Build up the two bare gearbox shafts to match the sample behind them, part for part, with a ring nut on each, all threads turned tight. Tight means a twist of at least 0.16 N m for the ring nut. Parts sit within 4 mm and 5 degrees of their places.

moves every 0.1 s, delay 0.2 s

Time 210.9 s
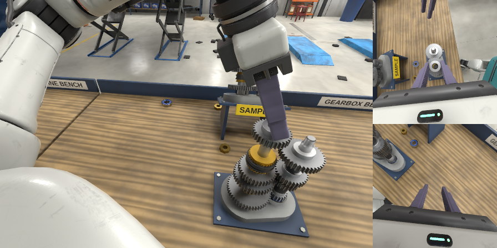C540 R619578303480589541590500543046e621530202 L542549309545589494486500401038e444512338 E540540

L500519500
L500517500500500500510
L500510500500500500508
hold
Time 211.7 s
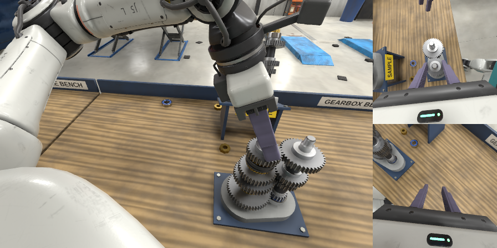C540 R619578303480589541590500543046e621530202 L542560309546589494486500401046e443517340 E540540

hold
L487495504500499500500
L473490510500499500517
L465491520500497500500
L464498529500495501500
L470507538499493501500e462511489
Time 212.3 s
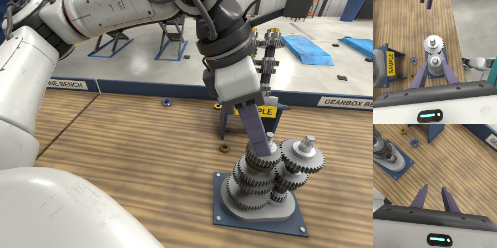C540 R619578303480589541590500543046e621530202 L536558311546589494487500401046e437518339 E540540

L476513543499493500500e469512489
L479516546500492500500
L480518546501492501500
L481518546501492501500
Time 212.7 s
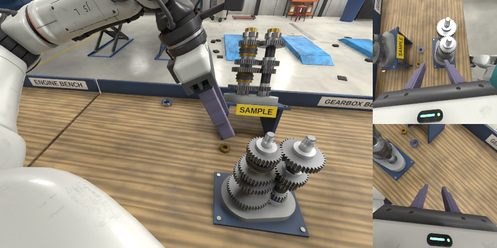C540 R619578303480589541590500543046e621530202 L523560327546589498496499400063e421524334 E540540

L481518546500491500500
L480518546500491500500
L480518546501491500500
L481517546501492501500
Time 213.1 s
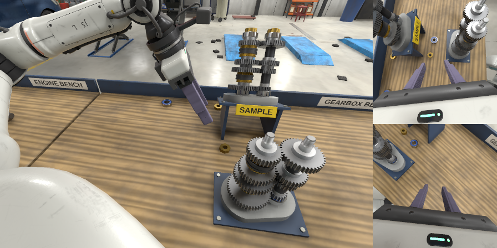C540 R619578303480589541590500543046e621530202 L514568347546589503508499400063e413529331 E540540

L481517546501492501500
L481517546501491500500
L480518546501491500500
L480518546500491500500
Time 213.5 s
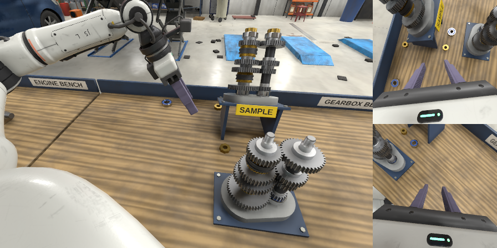C540 R619578303480589541590500543046e621530202 L505577369544589510522500402063e409533329 E540540

L481518545500492500500
L481517545501492500500e507500504
L481517546501491500500e509498505
L481519546501491500500
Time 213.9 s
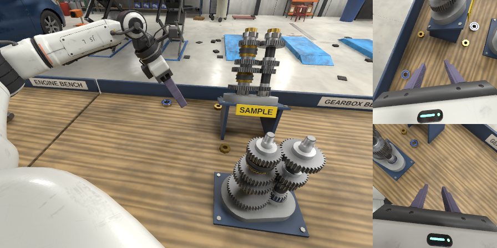C540 R619578303481589541590500543046e621530202 L497584387543589514533499405063e411534330 E540540

L482522544501492500500
L483526542501491500500
L484527539501491500500
L487524531501493500500
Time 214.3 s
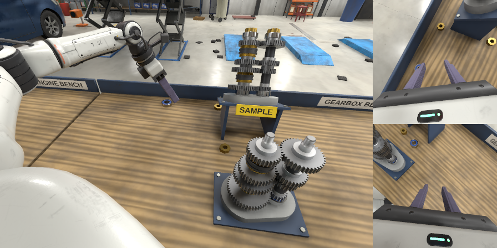C540 R619578303481589541590500543046e621530202 L489592407541589519544499410063e416534333 E540540

L491519522501495500500
L496511512501497500500
hold
hold
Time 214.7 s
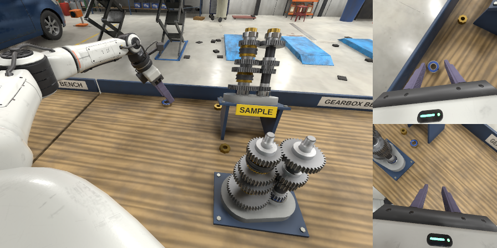C540 R619578303481589541590500543046e621530202 L483603420539589524553499415063e424538337 E540540

hold
hold
L500507501
L500513500
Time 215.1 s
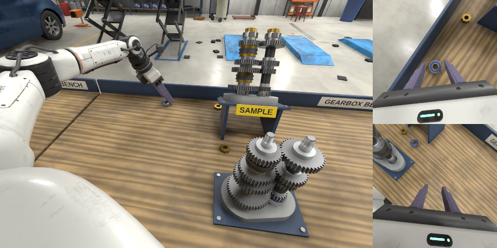C540 R619578303481589541590500543046e621530202 L482604421539589524554500416063e424538337 E540540

L500513500
L500509500
L500505500
hold
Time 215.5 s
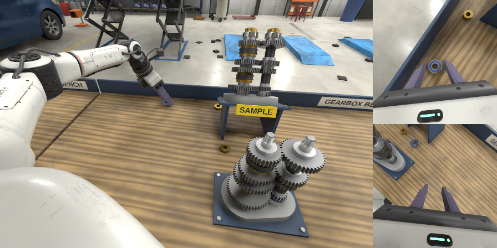C540 R619578303480589541590500543046e621530202 L482608421539589524554500416063e425540337 E540540

hold
L500500500500500500460
L500500500500500500460
L500500500500500500460
hold
L500500500500500500460
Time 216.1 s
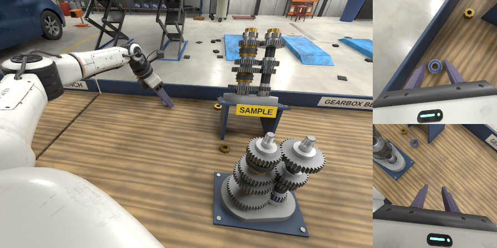C540 R619578303480589541590500543046e621530202 L482609421539589524554500416063e425540337 E540540

L500500500500500500490
L500500500500500500490
L500500500500500501490
hold
L500500500500500500500
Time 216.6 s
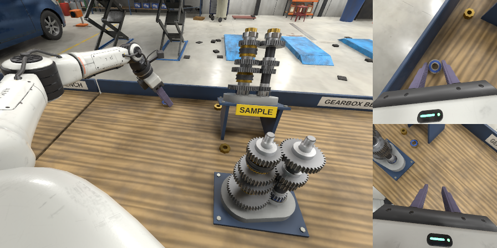C540 R619578303480589541590500543046e621530202 L482609421539589524554500416047e425540337 E540540

hold
hold
hold
L500487500
L501474498
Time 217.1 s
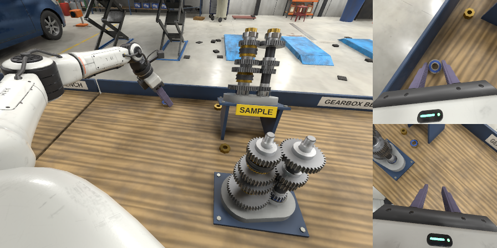C540 R619578303480589541590500543046e621530202 L482609421538589524554500416047e425540337 E540540

L504467492
L508467485500501500500
L515470473
L520475463500502500500
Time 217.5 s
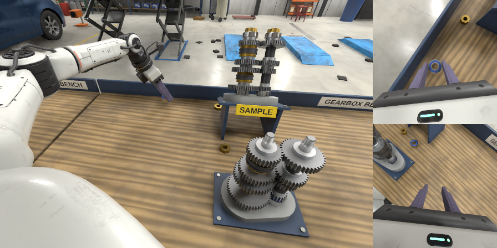C540 R619578303480589541590500543046e621530202 L483600420538589525554500416047e423537336 E540540

L522477458
L523477458499502499500
L523478458499503499500
L523478458499503500500
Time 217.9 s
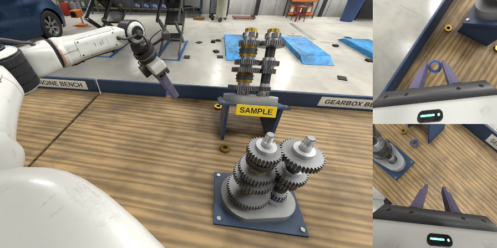C540 R619578303480589541590500543046e621530202 L491589405538589525552501415047e415534333 E540540

L523478458499502500500e498492498
L523478458499502500500
L523478458499503500500
L523477458499503500500
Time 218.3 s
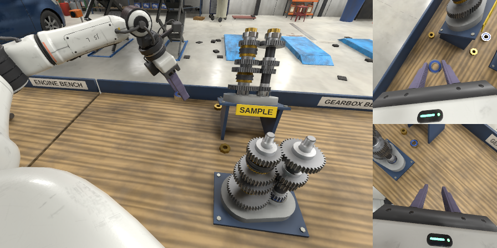C540 R619578303480589541590500543046e621530202 L502578385539589523549501413047e412531331 E540540

L523477458499503500500
L523478458
L523478458500502499500
L522478459500503500500e516486506
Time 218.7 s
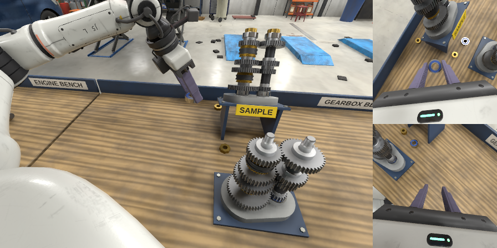C540 R619578303480589541590500543046e621530202 L510569369540589521546501411047e414529332 E540540

L522477459499503500500e519482506
L523477458499502500500
L523478458499502500500
L523479458500502500500
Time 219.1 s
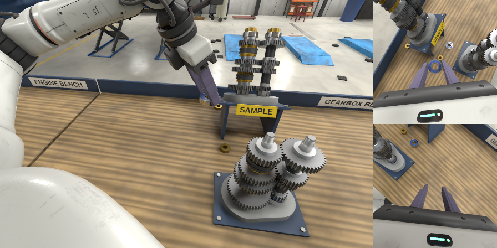C540 R619578303480589541590500543046e621529202 L520559351541589520544500410047e421523335 E540540

L523482457500503500500
L523486456
L524490455499502499500e532479500
L524493456500502499500e532479498
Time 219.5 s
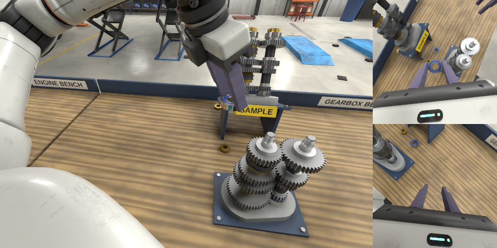C540 R619578303481589541590500543046e621529202 L530550332541589519541501409047e434515337 E540540

L520497463500502500500e529484498
L515500472499502500500e522489498
L508501485
hold
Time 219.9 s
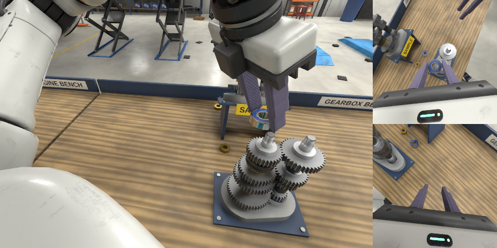C540 R619578303481589541590500543046e621529202 L540548314541589518539501408047e448506337 E540540

hold
hold
L500499500
hold
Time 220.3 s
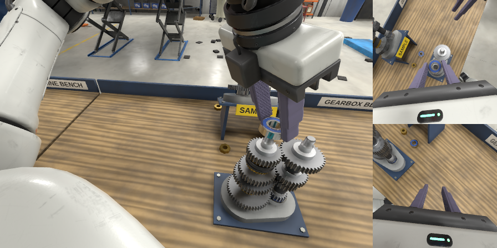C540 R619578303481589541590500543046e621530202 L542548310542589517538500407047e451505336 E540540

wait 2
L500506500
L500513500
L500516500
L500516500
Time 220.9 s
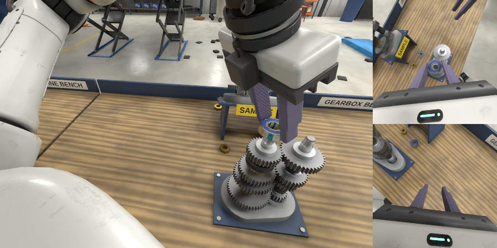C540 R619578303480589541590500543046e621530202 L542550310542589517538500407047e451505336 E540540

L500514500
L500512500500500500510
L500507500500500500508
hold
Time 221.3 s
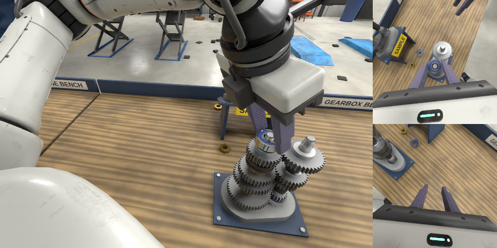C540 R619578303481589541590500543046e621530202 L542556310542589517538500407047e451508338 E540540

hold
hold
hold
hold
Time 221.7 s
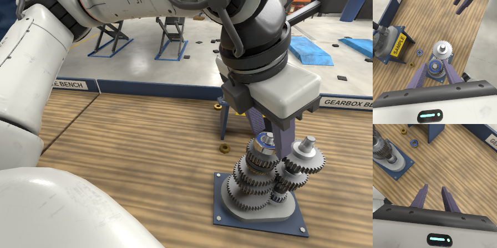C540 R619578303480589541590500543046e621530202 L542558310542589517538500407055e451509338 E540540

hold
L501485502
L504472507500500500509
L512477521500501500500
L520491537
L523508544500501500500e505511504
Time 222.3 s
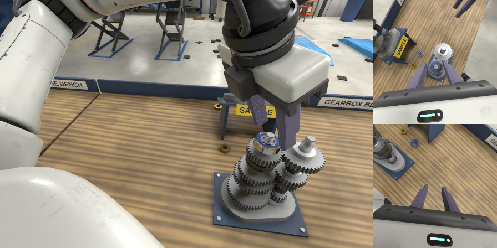C540 R619578303481589541590500543046e621530202 L543550312542589517537500407056e451507337 E540540

L522522541500502499500e504515505
L519533536501502499500e503519506
L516541531
L514546527501501499500
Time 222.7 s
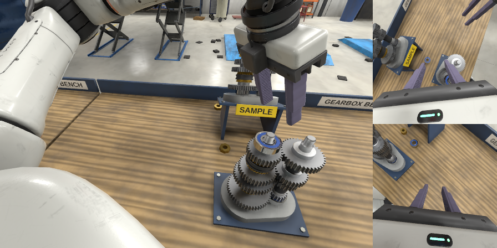C540 R619578303481589541590500543046e621530202 L552553328542590515535499406064e453511339 E540540

L513548524501502499500
L511549520
L509551515500501500500
L506553510500502500500e502522503
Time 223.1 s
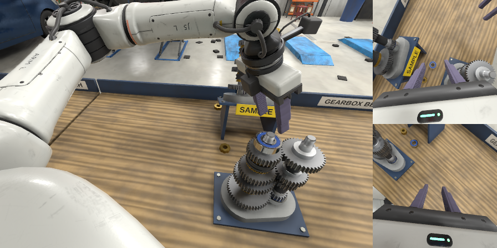C540 R619577303481589541590500543046e621529202 L559575341543589515533500406064e456524342 E540540

L504552506e501520502
L501544503500501499500
L500533501
L500517500
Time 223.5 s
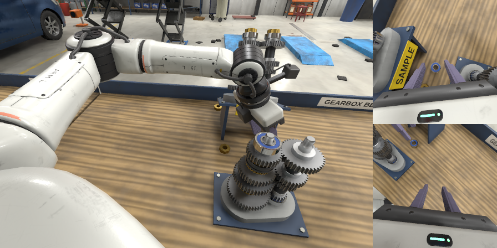C540 R619578303481589541590500543046e621530202 L561598345543589514531500405064e457533343 E540540

L500506499
hold
hold
hold
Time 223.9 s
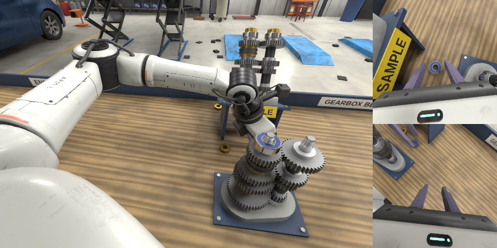C540 R619578303480589541590500543046e621530202 L561604346543589514531500405064e457535343 E540540

L499506500
L499513499
L499514499
L499510499
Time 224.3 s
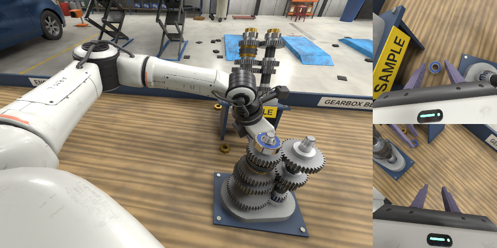C540 R619578303481589541590500543046e621530202 L561607345543589514531500405064e457536343 E540540

hold
L500501500
hold
L500500500500500500460
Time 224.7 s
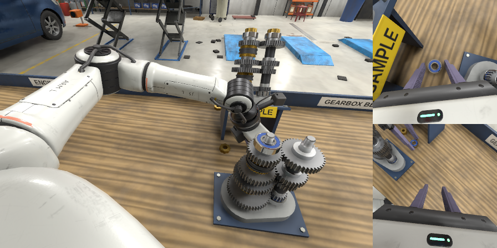C540 R619578303480589541590500543046e621530202 L561609345543589514531500405064e457538343 E540540

L500500500500500500460
L500500500500500500460
hold
L500500500500500500460
L500500500500500500490
L500500500500500500490
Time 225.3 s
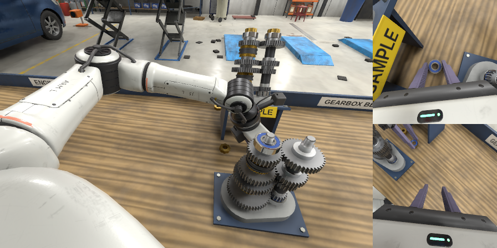C540 R619578303480589541590500543046e621530202 L561609345543589514531500405047e457538343 E540540

L500500500500500500490
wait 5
L500487500
L500473499
L500463497500501500500
L500461494e500479499
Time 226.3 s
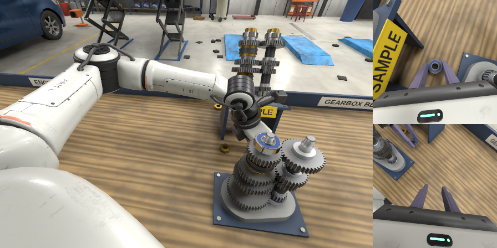C540 R619578303480589541590500543046e621530202 L560606345543589514531500405046e457537343 E540540

L500456489500502500500
L499452483500504500500
L499450481500504500500
L499450481500504500500
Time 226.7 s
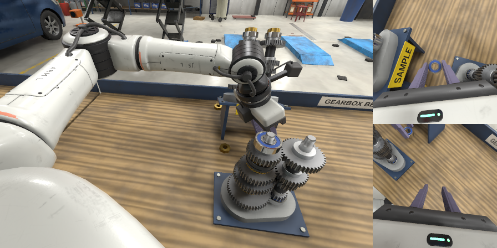C540 R619578303480589541590500543046e621529202 L560587341544589513528500404046e456528342 E540540

L500451480500504500500
L500451479500504500500
L499454476500504500500
L499458470500505500500e507477493
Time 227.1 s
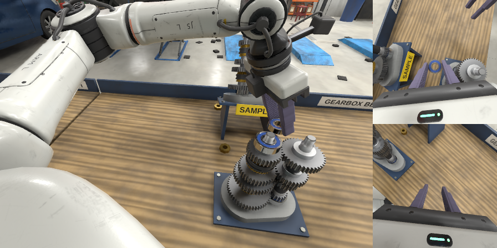C540 R619578303480589541590500543046e621529202 L560566333545589510522500403046e457520341 E540540

L498468461500505501500e509477492
L498478455500504501500
L498489460500503500500
L498497469499503500500
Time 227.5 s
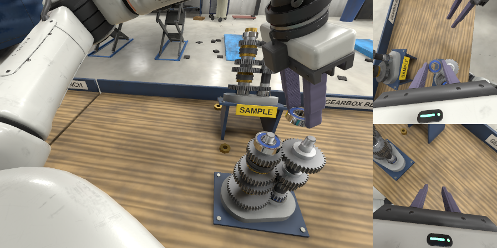C540 R619578303480589541590500543046e621530202 L559550318545589507516500401046e460510338 E540540

L499500483499502500500
L500500495
hold
L500500500
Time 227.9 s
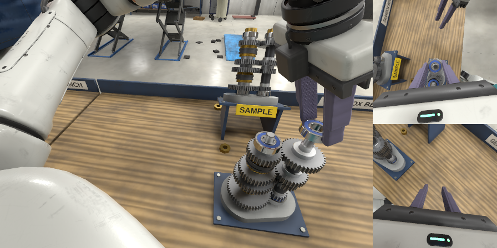C540 R619578303480589541590500543046e621530202 L559548307545589506512500401046e463506336 E540540

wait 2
L500506500
L500513500
L500516500
L500515501
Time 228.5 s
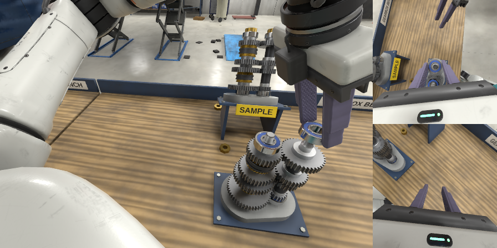C540 R619578303480589541590500543046e621530202 L559550307545589506512500401046e463507336 E540540

L500514500
L500512500500500500510
L500507500500500500508
hold
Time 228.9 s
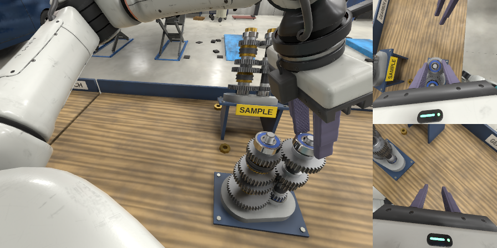C540 R619578303480589541590500543046e621530202 L559557307545589506512500401046e463510338 E540540

L500501500
hold
hold
hold
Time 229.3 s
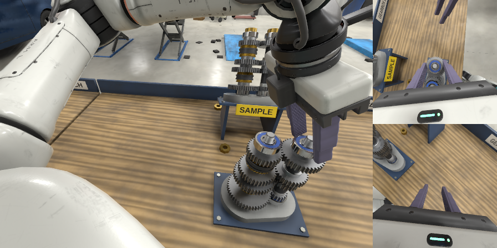C540 R619578303481589541590500543046e621530202 L559558307545589506512500401054e463511338 E540540

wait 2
L499485502
L496471507500500499497
L488473521500499498500
L480485535500498497500
L476501542501498496500e459514505
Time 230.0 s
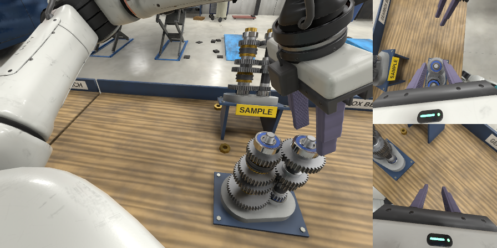C540 R619578303480589541590500543046e621530202 L558551308545589506512500401054e462509337 E540540

L475514544501498496500e457520504
L476520544501498497500e459523502
L476521543501498497500e461522499
L476521543501498497500
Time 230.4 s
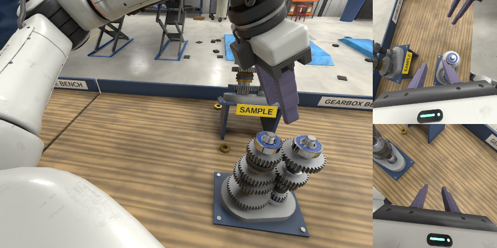C540 R619578303480589541590500543046e621530202 L547551328551586508516500401051e441517339 E540540

L476521543501498496500
L475521543501498496500
L475521544501498497500
L476520544501498497500
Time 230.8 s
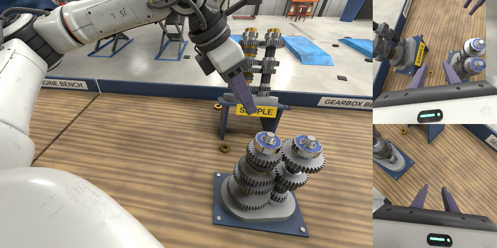C540 R619578303480589541590500543046e621530202 L538560344554583510518500402051e429524338 E540540

L476521544501497496500
L475521543501497496500
L475521543501498497500
L476520543501498497500
